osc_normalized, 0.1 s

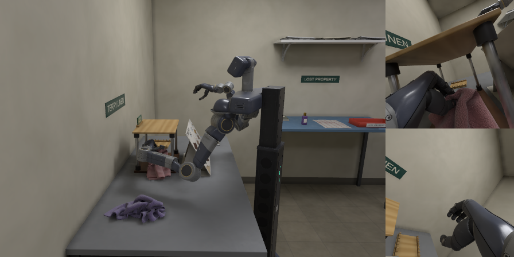R 499 -298 1232, 71 0 -71, 71 0 71, 47, tips 15 16 124, 21 78 126, 4 78 125, -13 78 122, -28 80 109. L 569 125 929, 14 -76 -64, -54 48 -69, 3, tips 13 -33 124, 22 -51 126, 3 -51 127, -13 -48 122, -28 -49 110. Base. Camera -480 1540 1508, 47 -85 -24, -87 -49 0

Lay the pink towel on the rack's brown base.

[0.000, 0.000, 0.000, 0.000, 0.000, 0.000, 0.02, 0.000, 0.000, 0.000, 0.000, 0.000, 0.000, 0.000, 0.000, 0.000, 0.000, 0.000, 0.000, 0.000, 0.000, 0.000, 0.039, -0.071, -0.004, 0.000, 0.000, 0.000, 1.00, 0.000, 0.000, 0.000, 0.000, 0.000, 0.000, 0.000, 0.000, 0.000, 0.000, 0.000, 0.000, 0.000, 0.000, 0.000, 0.000, 0.000, 0.000]
